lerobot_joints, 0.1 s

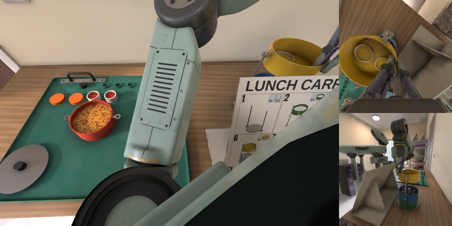R joints 40 121 75 77 61 109 142, 262 -508 223, 0 0 -100, -100 -2 0, 6. Torso joints 619. Base. Head -33 55. Camera 217 -39 437, 48 -31 -82, -54 -84 0
{"j1.pos": 39.9, "j2.pos": 121.5, "j3.pos": 75.1, "j4.pos": 77.1, "j5.pos": 60.7, "j6.pos": 109.2, "j7.pos": 142.3, "grip.pos": 5, "t1.pos": 618.7, "forward.pos": 0.0, "left.pos": 0.0, "turn_left.pos": 0.0, "pan.pos": -33.0, "tilt.pos": 54.9}

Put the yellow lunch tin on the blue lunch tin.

{"j1.pos": 39.8, "j2.pos": 121.2, "j3.pos": 75.2, "j4.pos": 77.7, "j5.pos": 60.9, "j6.pos": 108.9, "j7.pos": 142.1, "grip.pos": 0, "t1.pos": 618.8, "forward.pos": 0.0, "left.pos": 0.0, "turn_left.pos": 0.0, "pan.pos": -33.0, "tilt.pos": 54.9}
